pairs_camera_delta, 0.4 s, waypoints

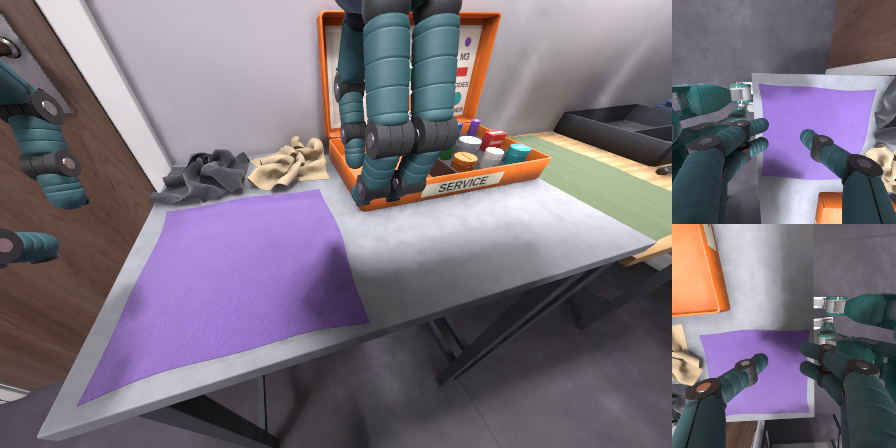R 23 -45 172, 0 74 67, 25 65 -71, 34, tips 0 -26 145, 12 25 147, -12 25 146. L -177 -7 131, 0 74 67, -25 -65 72, 34, tips 0 26 145, 12 -24 146, -12 -24 146. Base. Head -15 42. Camera 227, 0 -74 -67

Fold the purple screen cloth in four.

R: position x=+0 y=+0 z=+0 rotation rx=+0.0 ry=+0.1 rz=+0.0 grip=-1 thumb thumb_x=+0 thumb_y=+0 thumb_z=+0 index index_x=+0 index_y=+0 index_z=+0 middle middle_x=+0 middle_y=+0 middle_z=+0 | L: position x=+1 y=+0 z=+0 grip=+1 thumb thumb_x=+0 thumb_y=+0 thumb_z=+0 index index_x=+0 index_y=+0 index_z=+0 middle middle_x=+0 middle_y=+0 middle_z=+0 | base forward=+0 left=+23 turn_left=+0.0
